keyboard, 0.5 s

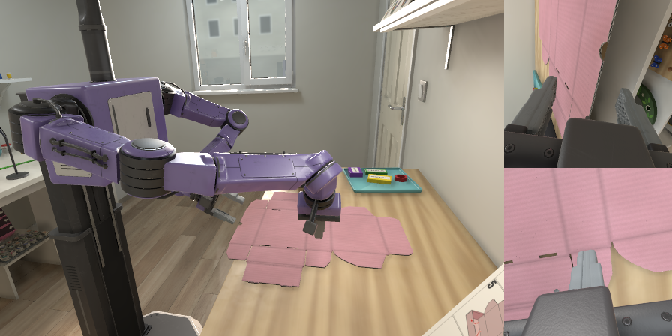R 148 416 686, 10 91 40, 98 -1 -22, 0. L -75 460 907, 87 44 -21, -43 90 10, 72. Base. Camera 1305, -2 33 94, 100 5 0

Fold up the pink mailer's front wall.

L> d17 s5
